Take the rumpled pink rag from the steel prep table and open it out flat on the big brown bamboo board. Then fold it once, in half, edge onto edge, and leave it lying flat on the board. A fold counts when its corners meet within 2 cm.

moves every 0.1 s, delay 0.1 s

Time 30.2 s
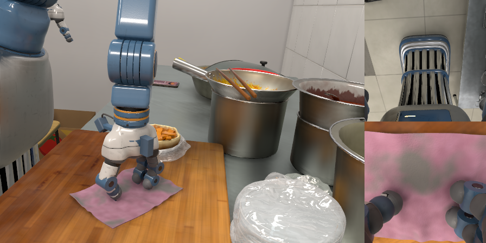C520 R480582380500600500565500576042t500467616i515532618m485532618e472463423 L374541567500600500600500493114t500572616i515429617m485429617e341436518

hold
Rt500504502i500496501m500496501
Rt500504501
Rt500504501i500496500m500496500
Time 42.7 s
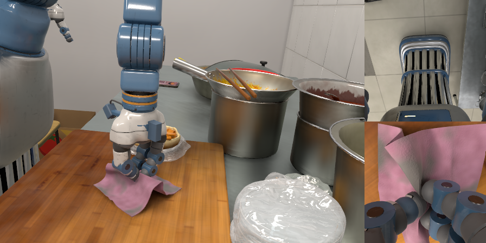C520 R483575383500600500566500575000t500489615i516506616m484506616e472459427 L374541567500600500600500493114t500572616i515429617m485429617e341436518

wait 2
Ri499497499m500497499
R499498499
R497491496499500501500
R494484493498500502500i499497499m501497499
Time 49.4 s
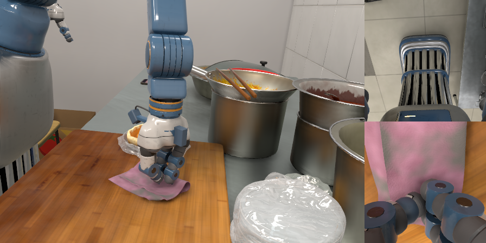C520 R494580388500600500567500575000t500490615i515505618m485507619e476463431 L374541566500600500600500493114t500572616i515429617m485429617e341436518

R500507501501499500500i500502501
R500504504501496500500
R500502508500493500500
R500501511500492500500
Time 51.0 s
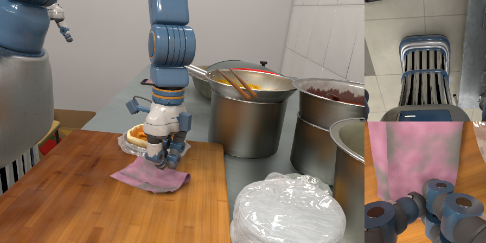C520 R494576395500600500549500587000t500490615i515506619m484506619e475458434 L374541566500600500600500493114t500572616i515429617m485429617e341436518

R482483503504500506500t500485501i500518498m500518498
R479481504504500507500t500482501i500522498m500522498
R477480504504500507500t500480500i500523500m500523500
R477480503504500507500t500480500i500524500m500524500
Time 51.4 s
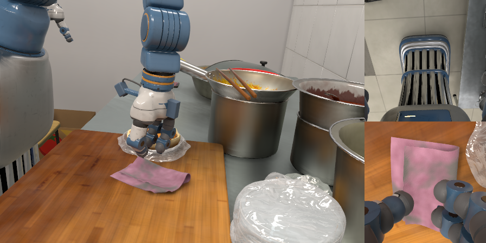C520 R485568397491599505549500587023t500475616i515520617m484520617e472453436 L374541566500600500600500493114t500572616i515429617m485429617e341436518

R481484503504500507500t500480500i500523500m500523500
R486488502503500505500t500480499i500523499m500523499
R493493501t500485499i500517499
hold
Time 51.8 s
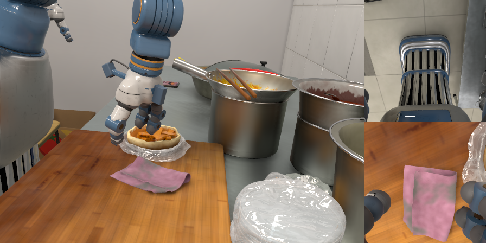C520 R478561398483598510549500587070t500453616i515545618m484545618e470448438 L374541567500600500600500493114t500572616i515429617m485429617e341436518

Rt500495500
R500501500500500501500
hold
hold
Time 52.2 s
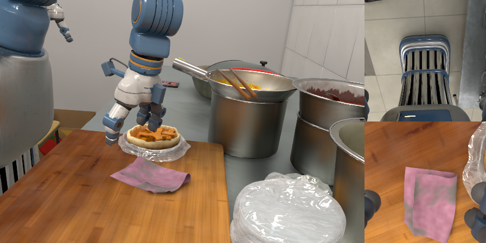C520 R478561398482598510549500587084t500446616i515552617m484552617e470448438 L374541567500600500600500493114t500572616i515429617m485429617e341436518

R502501500500506500500t500503500i500497500m500497500
R504503500499513499500t500509500i500491500m500494500
R507506501497522499500t500511500i500489500
R509507502496529499500t500505500i500495500m500494500
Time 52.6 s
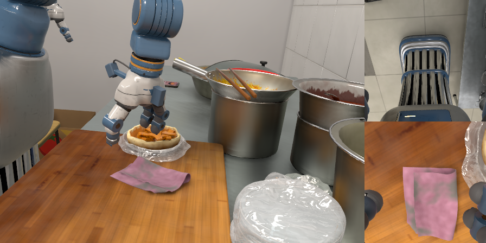C520 R479562398484598511561501579076t500450616i515548617m484549617e470449438 L374541566500600500600500493114t500572616i515429617m485429617e341436518

R510508502495533499500t500505500i500495500m500495500
R510509501495536499500t500503500m500495500
R510509502495536499500m500499500
R510509501495536499500m500498500
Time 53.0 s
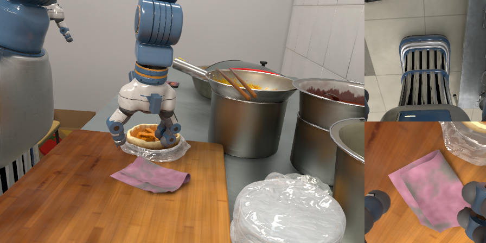C520 R483566399491599511593505537065t500456616i515543617m484544617e473452439 L374541567500600500600500493114t500572616i515429617m485429617e341436518

R510509502495536499500t500502500i500498500
R510509502495536499500t500505499i500496500m500496500e508509510
R511509502495536499500t500501500i500499500m500498500
R510509502495535499500t500499500
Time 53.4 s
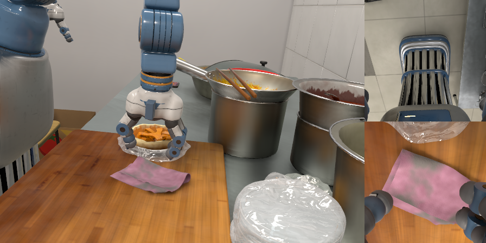C520 R488571400497600506598504482060t500459616i515540617m484542617e476455443 L374541566500600500600500493114t500572616i515429617m485429617e341436518

R508508502496532499500i500501500
R506508502497527499500
R505507500497518499500i500501500
R504507500499509500500
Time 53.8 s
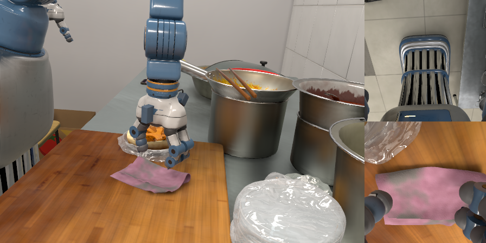C520 R491574401500600501580501440061t500457616i515541617m484542617e479459447 L374541567500600500600500493114t500572616i515429617m485429617e341436518

R502508500500504500500
R501510500
R500510500
R499510500
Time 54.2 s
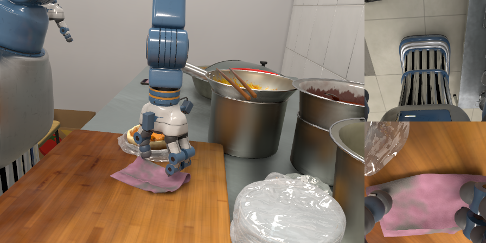C520 R492578401500600500577500436062t500457616i515541617m484542617e480462447 L374541567500600500600500493114t500572616i515429617m485429617e341436518

R498506499
R498502498500501500500
R497501497500502500500
R497500497
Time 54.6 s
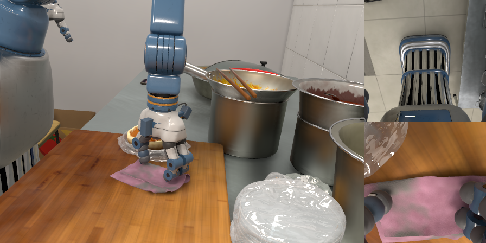C520 R492581400500600500576500435062t500457616i515541617m484542617e481464445 L374541567500600500600500493114t500572616i515429617m485429617e341436518

R497500497500501500500
R497500497500502500500
R496500497500502500500
R497499497500502500500
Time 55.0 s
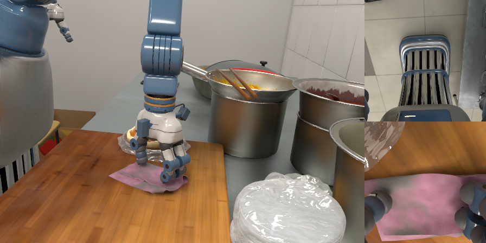C520 R490581399500600500574500433062t500457616i515541617m484542617e481465444 L374541567500600500600500493114t500572616i515429617m485429617e341436518

R499499498
hold
hold
R499492500
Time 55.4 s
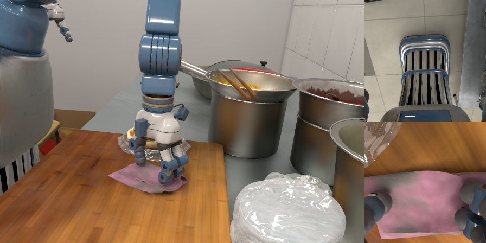C520 R490581398500600500573500432062t500457616i515541617m484542617e481465444 L374541567500600500600500493114t500572616i515429617m485429617e341436518

R499484500500499500500
R498482500500495500500
R496484500501490500500
R496488500503481501500
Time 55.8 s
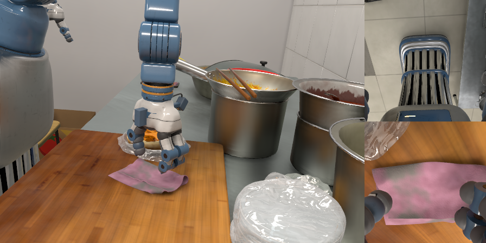C520 R489574398500600500577500436062t500457616i515541617m484542617e479460445 L374541567500600500600500493114t500572616i515429617m485429617e341436518

R495491500504471501500
R494492500505466501500
R492492500505465501500
R492493500505464501500
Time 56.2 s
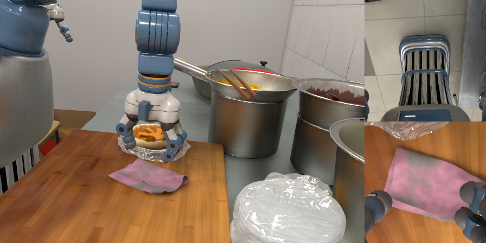C520 R487570398497600506597504476062t500457616i515541617m484542617e476456443 L374541566500600500600500493114t500572616i515429617m485429617e341436518

R492493501505464501500
R492492500505464500500
R493492501505464500500
R492493501505464501500
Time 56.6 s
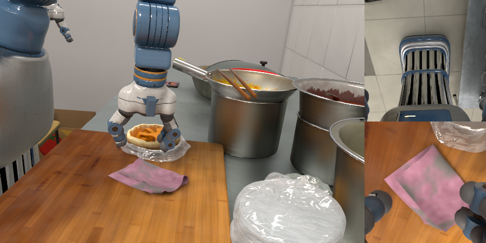C520 R483567398492599511595504532062t500457616i515541617m484542617e473453439 L374541567500600500600500493114t500572616i515429617m485429617e341436518

R492493500504465501500
R493493500504467501500
R494494500504470501500e498496502
R495495501503477501500
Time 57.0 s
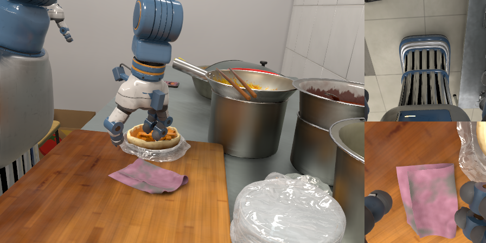C520 R480564399484598511565502576062t500457616i515541617m484542617e471450438 L374541567500600500600500493114t500572616i515429617m485429617e341436518

R497497501502485500500
R499498500501493500500
hold
R500500500
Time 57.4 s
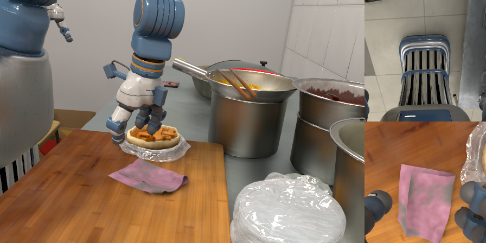C520 R479562399482598510549500587062t500457616i515541617m484542617e470449439 L374541567500600500600500493114t500572616i515429617m485429617e341436518

hold
R500501500t500503500i500497500m500497500
R504505501499500499500t500508500i500492500m500492500
R508509502498501497500t500512500i500488500m500488500
R510511503497501496500t500512500i500488500m500488500
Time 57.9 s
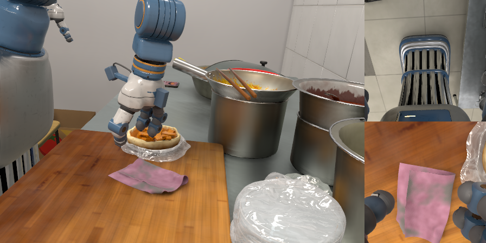C520 R480564399483598509550500587055t500461616i515538617m484538617e471450439 L374541566500600500600500493114t500572616i515429617m485429617e341436518

R510511503497501496500t500511500i500489500m500488500
R510511503497501497500t500503499i500498499m500498499
R511512503496501497500t500502500i500498500m500499500
R511512502496501496500t500501500m500499500
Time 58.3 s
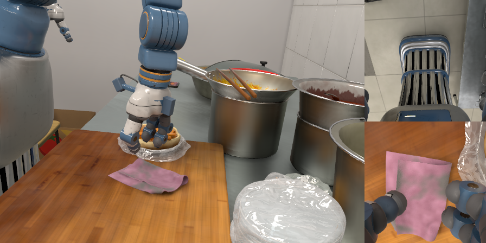C520 R484569401488599505551502586035t500471616i515528617m484528617e472452439 L374541567500600500600500493114t500572616i515429617m485429617e341436518

R511512503497501496500t500504499i500497500m500497500
R510512503497501496500t500502500i500498500m500498500
R510512503497501496500i500499500
R509511502497501497500t500503499i500497499m500497499
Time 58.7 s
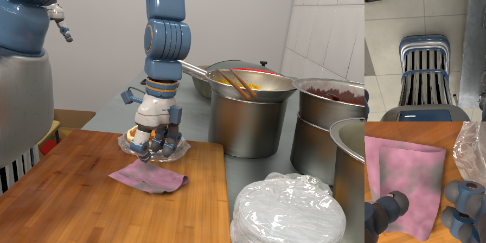C520 R489575402494600500553503585031t500473615i515527617m484527617e474455439 L374541567500600500600500493114t500572616i515429617m485429617e341436518

R508510501497501497500t500501500i500499500m501500500
R505509501t500503499i500497499m500498499
R502508501t500505498i500496499m500496499
R501508500t500499500i500501500m500500501
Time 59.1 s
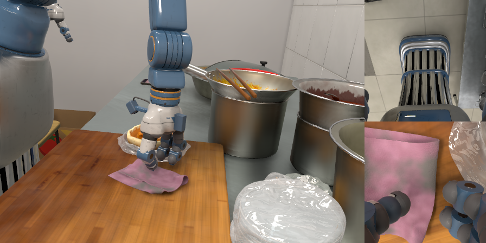C520 R492579403498600497554504584028t500475615i515525617m485525617e476457439 L374541567500600500600500493114t500572616i515429617m485429617e341436518

R500508500t500502500i500499500m500498500
Rt500498502i500501501m500501501
Rt500501500i500498500m500499500
Rt500498501i500500501m500500501
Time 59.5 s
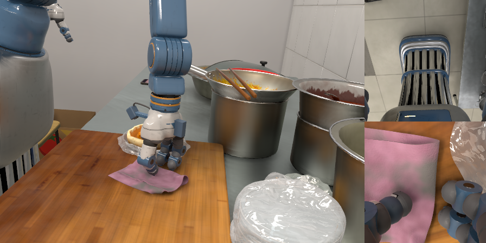C520 R492582403498600497554504584026t500476615i515524617m485524617e477460438 L374541567500600500600500493114t500572616i515429617m485429617e341436518

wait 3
R499500499t500501500i500498500m500498500
R499500498t500502500
R499500497t500503499i500497499m500497499
R499500497t500505498i500495498m500495498
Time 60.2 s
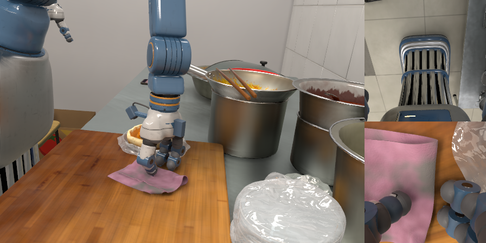C520 R492582402498600497554504584025t500476616i515523618m485523618e477460437 L374541567500600500600500493114t500572616i515429617m485429617e341436518

Rt500507497i500493497m500493497
R499500500
Rt500499501i500501501m500501501
Rt500498501i500501501m500501501
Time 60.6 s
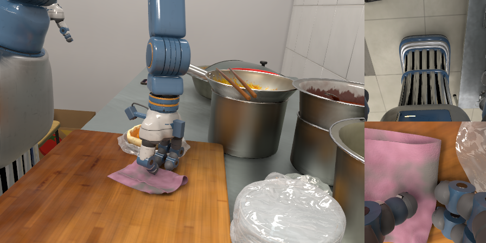C520 R491582402498600497554504584013t500482613i515517615m485517615e477460437 L374541567500600500600500493114t500572616i515429617m485429617e341436518

Rt500498502i500502502m500502502
R501500500i500501500
R501500501t500503499i500498499m500498499
R500501501t500506497i500495498m500494497
R500503500
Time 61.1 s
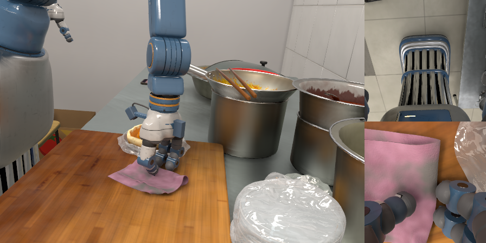C520 R492582402498600497554504584015t500480615i515519616m485518617e477460437 L374541567500600500600500493114t500572616i515429617m485429617e341436518

Rt500498501i500502501m500501501
Rt500499501i500501501m500501501
Rt500501500i500499500m500499500
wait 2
Ri501500500
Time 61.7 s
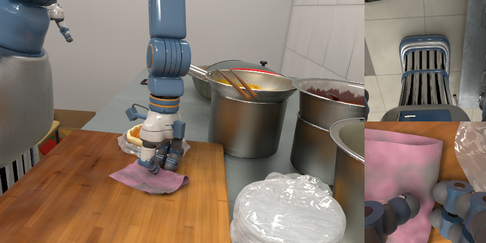C520 R492583402498600497554504584008t500484613i515516616m485515616e477460437 L374541567500600500600500493114t500572616i515429617m485429617e341436518

Rt500499501i500501500m500501500
Rt500497502i500502501m500502501
R500500500503500498500i500503501
R499499499507500496500t500497502
R499499499510500494500t500497502i500502501m500502501
R499499498511500493500
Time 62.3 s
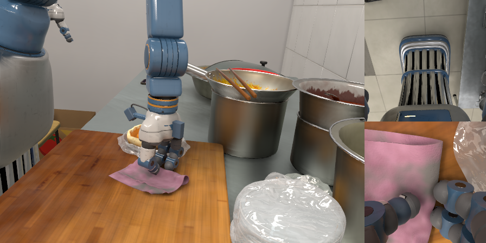C520 R492582402501600501554499584010t500484614i515517616m485516616e475459433 L374541567500600500600500493114t500572616i515429617m485429617e341436518

R499499498511500493500e490501478
R499499498511500493500t500496502i500501501m500502501e493504483
R499499498511500492500t500495502e494506484
R499499498512500492500t500495502e496508486
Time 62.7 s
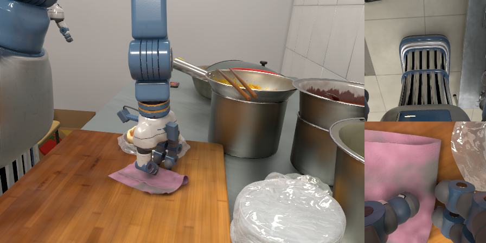C520 R491581401511598517553480582012t500483614i515518617m485518617e471459424 L374541567500600500600500493114t500572616i515429617m485429617e341436518

R499499498511500493500t500495502e499510489
R499500498509500494500t500495502
R500500498506500496500t500495502e500507494
Rt500494503
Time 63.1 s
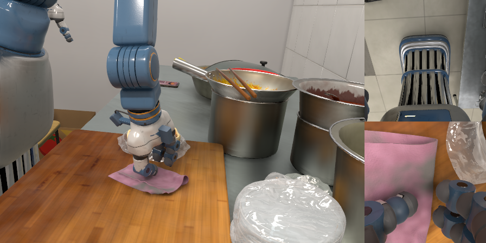C520 R491581401520592532550462578015t500481615i515519618m485519617e469462419 L374541567500600500600500493114t500572616i515429617m485429617e341436518

hold
hold
R500501500496500502500t500493502i500501500m500502500e506499511
R501500501491500505500t500490502i500504500m500504500
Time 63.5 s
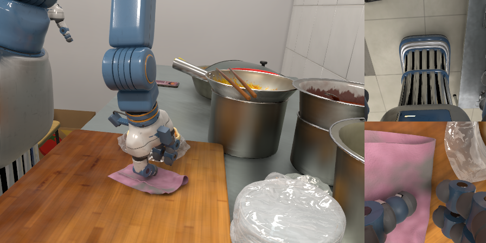C520 R491580401522591534549459577016t500480616i515519618m485519617e470463419 L374541567500600500600500493114t500572616i515429617m485429617e341436518

R502500503489500508500t500489502m500504500
R501500502487500509500
R501501501486500509500t500493501
R501502501487500508500
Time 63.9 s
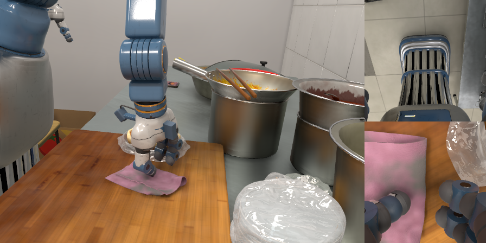C520 R491580401512597519552477582026t500473617i515522617m485522617e473460428 L374541567500600500600500493114t500572616i515429617m485429617e341436518

R501502502488500508500t500498500
R501502501489500507500t500500499
R502503501493500504500t500504499
R501505501t500505499
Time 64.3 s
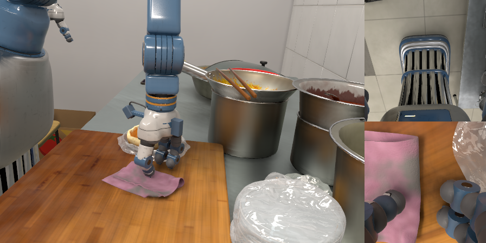C520 R491581402500600501554499584031t500469617i515523618m485523617e478460439 L374541567500600500600500493114t500572616i515429617m485429617e341436518

Rt500505499
Rt500504499
Rt500503500
Rt500503500
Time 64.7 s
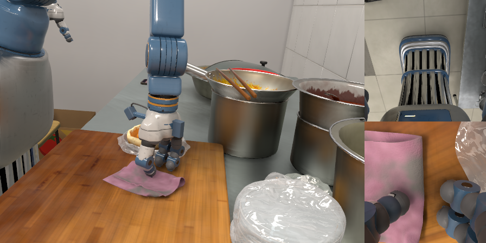C520 R492582402499600498554502584026t500474616i515523618m485523617e478461441 L374541566500600500600500493114t500572616i515429617m485429617e341436518

hold
hold
R500499500
R500495500
R499495498t500499500
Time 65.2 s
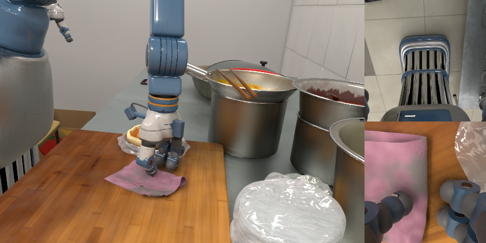C520 R492582402499600498554502584023t500477616i515523618m485523617e478461441 L374541567500600500600500493114t500572616i515429617m485429617e341436518

R497498496
R497502496
R499504498t500499500
R500504499
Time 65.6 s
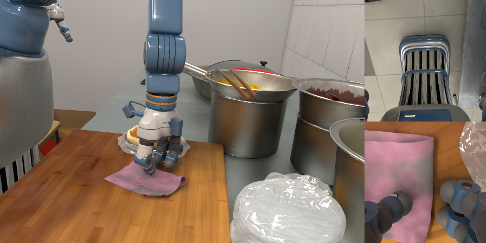C520 R491581401499600499554502584024t500476616i515523618m485523617e478461440 L374541566500600500600500493114t500572616i515429617m485429617e341436518

R500503500
hold
hold
R500501499t500501501i500498500m500498500
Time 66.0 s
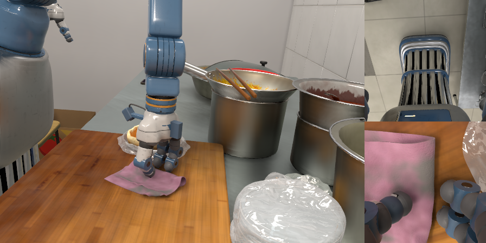C520 R491582401499600498554502584024t500476616i515523618m485523617e478462439 L374541567500600500600500493114t500572616i515429617m485429617e341436518

R499501498t500504500i500495500m500495500
R498501498
R499502498t500501499i500497499m500498499
R499501499t500504498i500496498m500496498
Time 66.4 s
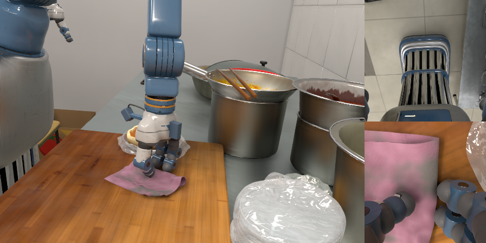C520 R490582400499600498554502584017t500479615i515520618m485519618e478462439 L374541567500600500600500493114t500572616i515429617m485429617e341436518

R499501499t500507497i500494497m500494497
hold
hold
hold
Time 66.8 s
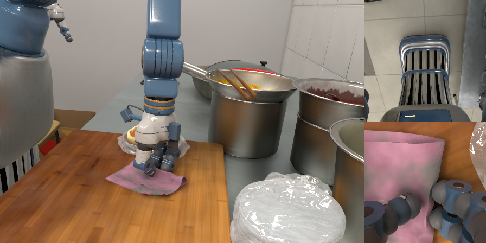C520 R490582400499600499554502584007t500485613i515515615m485515615e478462438 L374541566500600500600500493114t500572616i515429617m485429617e341436518

hold
Rm500499500
Rt500499501m500500501
R500500500504500498500i500500501m500501501
R499499499510500494500t500498501
